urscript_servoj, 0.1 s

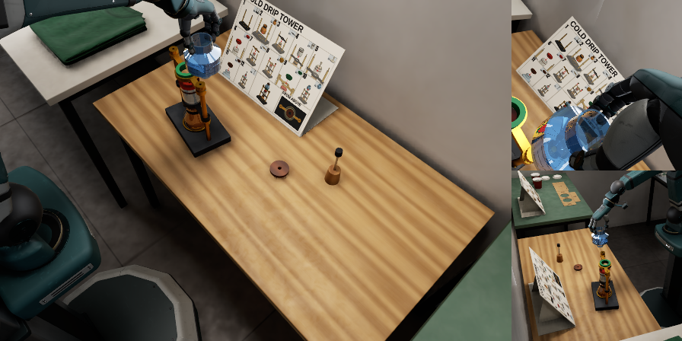R joints -8 7 102 33 -1, 592 89 391, 0 -1 -100, 99 15 0, 46, tips 15 14 124, 24 75 125, 6 76 126. Torso joints 588. Base. Camera 155 -549 966, 39 41 -82, 72 -69 0
servoj([-0.1392, 0.1246, 1.7880, 0.5845, -0.0135])
rq_move(132)
set_thumb([0.015, 0.014, 0.124])
set_index([0.024, 0.075, 0.125])
set_middle([0.006, 0.076, 0.126])
set_torso([0.588])
set_base([0.000, 0.000, 0.0000])

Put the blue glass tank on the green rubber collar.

servoj([-0.2387, 0.1741, 1.7531, 0.5671, -0.0048])
rq_move(172)
set_thumb([0.017, 0.035, 0.121])
set_index([0.023, 0.065, 0.123])
set_middle([0.006, 0.065, 0.123])
set_base([0.000, 0.000, 0.0004])
